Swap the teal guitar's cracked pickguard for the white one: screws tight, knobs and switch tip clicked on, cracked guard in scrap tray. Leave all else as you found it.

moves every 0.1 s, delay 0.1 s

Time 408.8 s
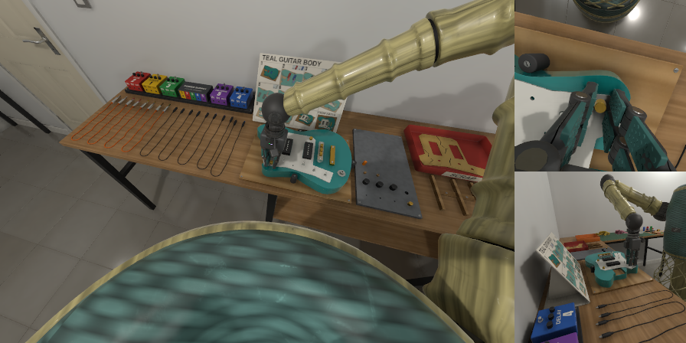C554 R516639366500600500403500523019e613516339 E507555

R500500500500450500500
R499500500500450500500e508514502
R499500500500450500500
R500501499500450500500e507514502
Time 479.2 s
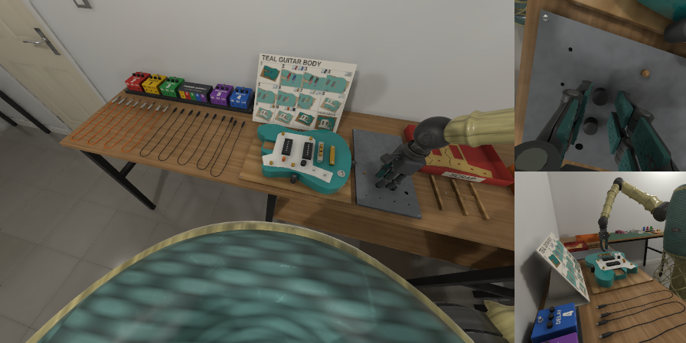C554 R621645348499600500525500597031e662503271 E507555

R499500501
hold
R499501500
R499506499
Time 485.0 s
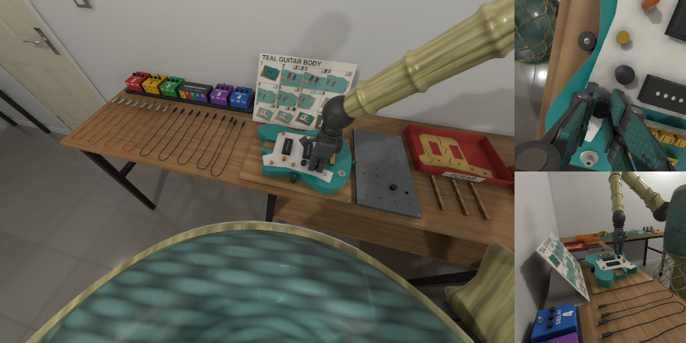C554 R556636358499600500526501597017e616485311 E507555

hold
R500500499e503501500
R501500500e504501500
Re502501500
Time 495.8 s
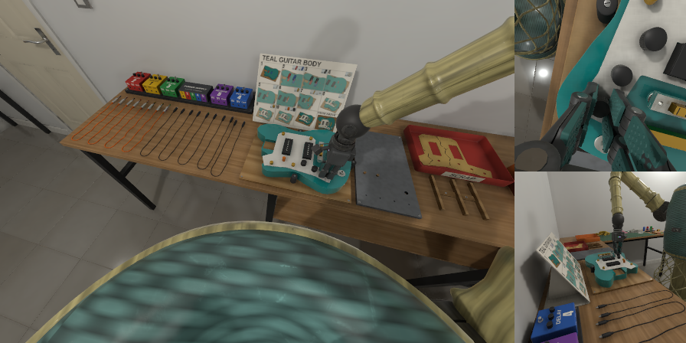C554 R566639352500600500525500597017e624486307 E507555

R501512500e501507507
R500505500e503504502
R500498500e503501497
R500497500
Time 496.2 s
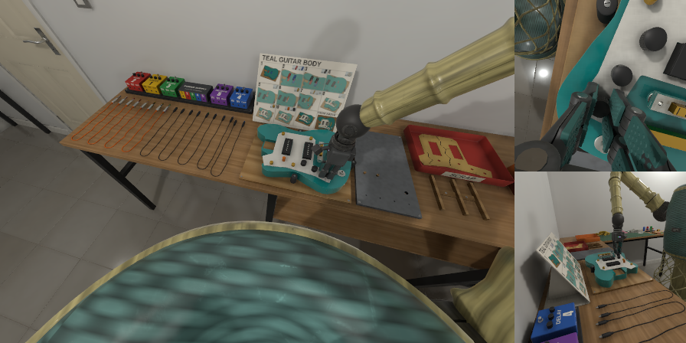C554 R566639352500600500525500597017e624486307 E507555

R500496500
hold
hold
R500496500500500500511
hold
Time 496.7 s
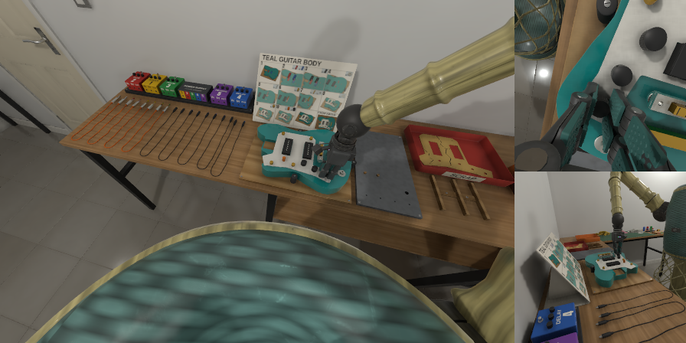C554 R566639352500600500526500597017e624486306 E507555

hold
hold
R500496500
R500486500
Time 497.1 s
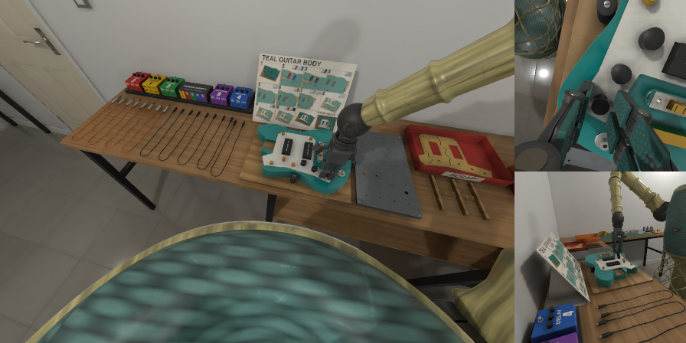C554 R566638352500600500526500597028e625486306 E507555

R500474499
R501464498e515490470
R508460495500500500511e521492462
R517462491e525494456
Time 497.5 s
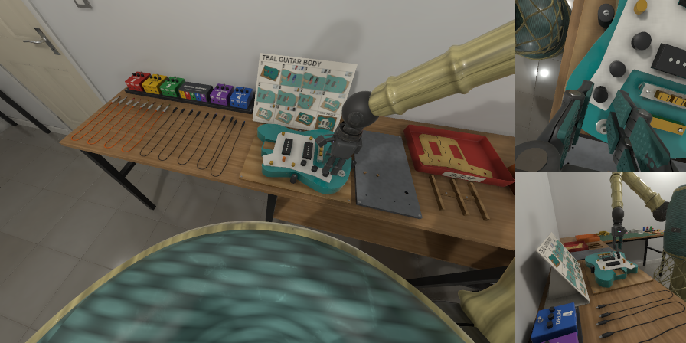C554 R566627352500600500525500597028e629482297 E507555

R526468487500500500524e529498453
R535477483e531504451
R541485480499500500522e532509450
R543489479e531512450
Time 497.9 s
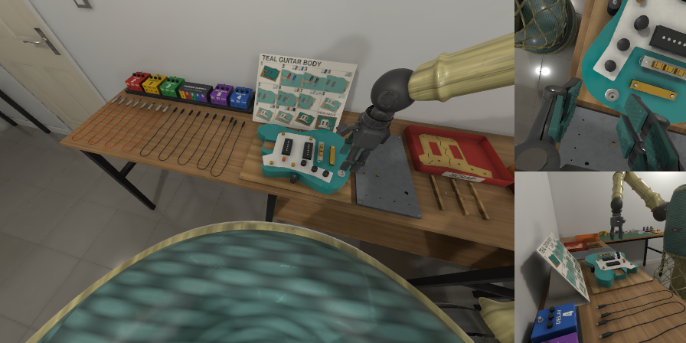C554 R577613346499600501525500597055e642482275 E507555

R539491480499500499523e526513454
R531493484e519511463
R526494487e517512469
R522495490e523521473
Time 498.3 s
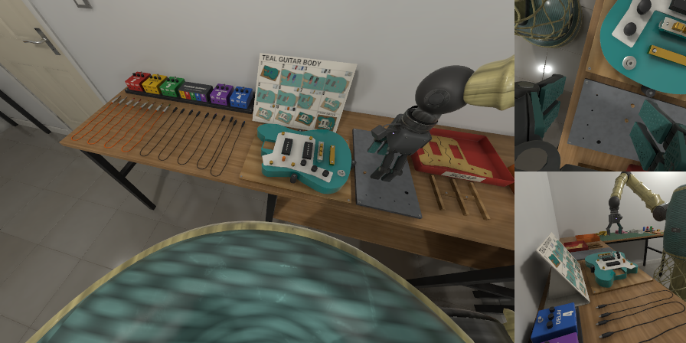C554 R594608338499600500525500597090e654488255 E507555

R514498494e518519484
hold
hold
hold
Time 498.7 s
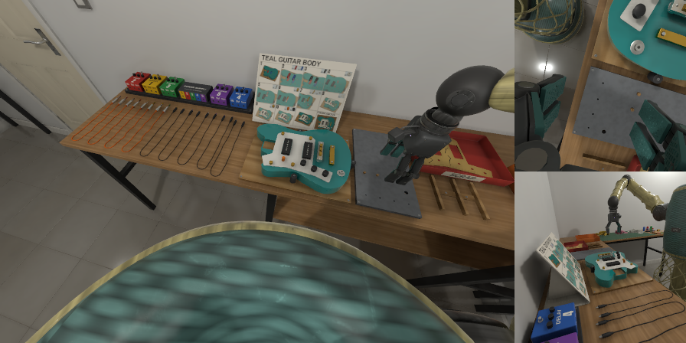C554 R600608335499600500525500597090e660495247 E507555

hold
R500500499
hold
hold
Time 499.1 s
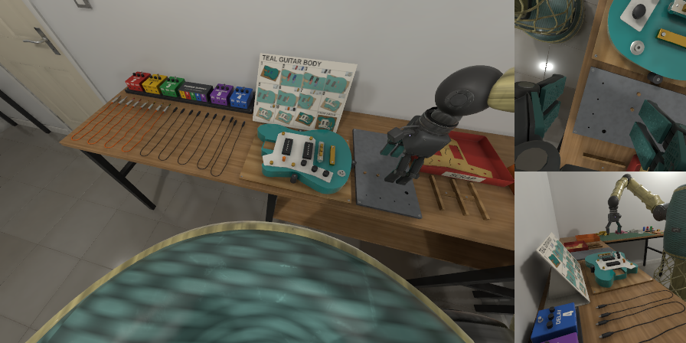C554 R600607335500600499525501597090e661494247 E507555

hold
R499499500
hold
hold
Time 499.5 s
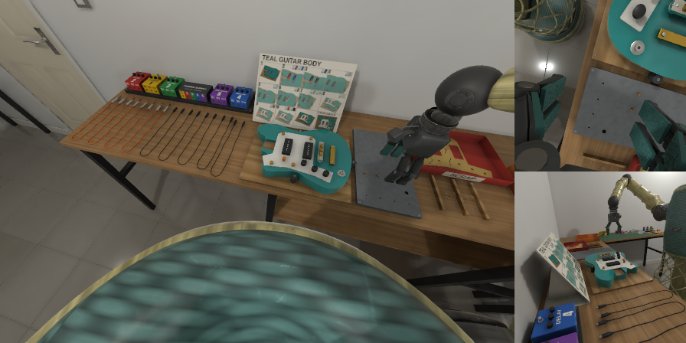C554 R600607335500600499525501597090e661494247 E507555

hold
hold
hold
hold
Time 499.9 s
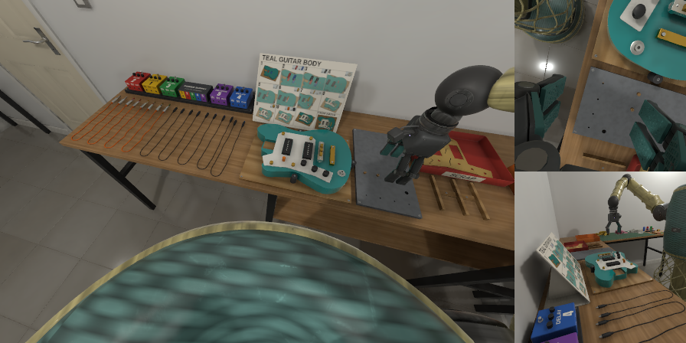C554 R600607335500600499525501597090e661494247 E507555

hold
hold
hold
hold
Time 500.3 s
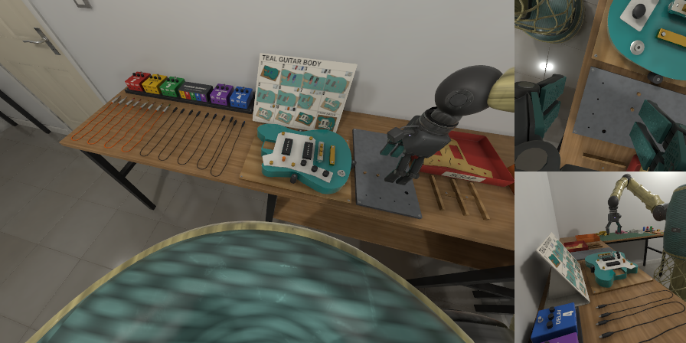C554 R600607335500600499525501597090e661494247 E507555

done
